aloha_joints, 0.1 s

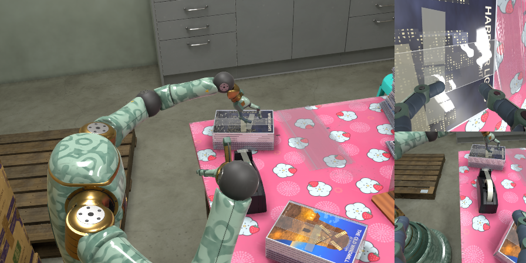R joints 86 55 -24 102 131 -93 64, 356 -154 314, 1 86 -50, 100 0 2, 83, tips 0 -50 96, 0 49 97. L joints 86 62 -64 74 -102 68 -11, 552 373 89, 55 -6 -83, 78 -33 54, 28, tips 0 21 97, 0 -18 96. Torso joints 229. Camera 240 -869 873, 8 84 -54, 99 -14 -7
[1.497, 1.087, -1.110, 1.291, -1.776, 1.187, -0.198, 0.34, 0.000, 0.021, 0.097, 0.000, -0.018, 0.096, 1.502, 0.954, -0.428, 1.774, 2.293, -1.632, 1.120, 1.00, 0.000, -0.050, 0.096, 0.000, 0.049, 0.097, 0.229]

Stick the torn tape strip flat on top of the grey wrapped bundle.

[1.501, 1.096, -1.106, 1.387, -1.775, 1.235, -0.045, 0.42, 0.000, 0.021, 0.097, 0.000, -0.024, 0.097, 1.502, 0.954, -0.427, 1.774, 2.293, -1.632, 1.120, 1.00, 0.000, -0.049, 0.096, 0.000, 0.049, 0.097, 0.229]
